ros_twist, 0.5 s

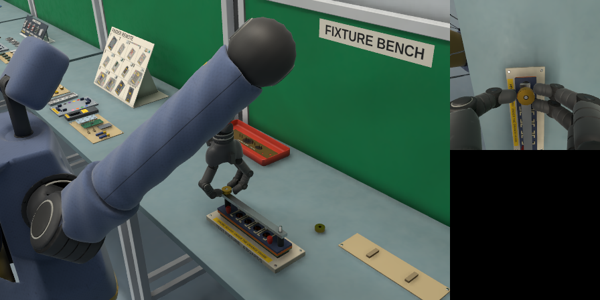R 542 -84 94, -1 0 -100, 100 2 -1, 27, tips 0 -26 158, 15 24 160, -15 24 160. Base. Camera -38 -1177 927, 41 77 -49, 87 -50 -5

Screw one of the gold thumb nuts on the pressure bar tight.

twist: {linear: {x: 0.000, y: 0.000, z: 0.000}, angular: {x: 0.00, y: 0.00, z: -0.12}}
gripper: {position: 0.006}
thumb: {thumb_x: 0.000, thumb_y: 0.008, thumb_z: -0.001}
index: {index_x: 0.000, index_y: -0.006, index_z: -0.001}
middle: {middle_x: 0.000, middle_y: -0.006, middle_z: -0.001}
cmd_vel: {linear: {x: 0.000, y: 0.000}, angular: {z: 0.000}}
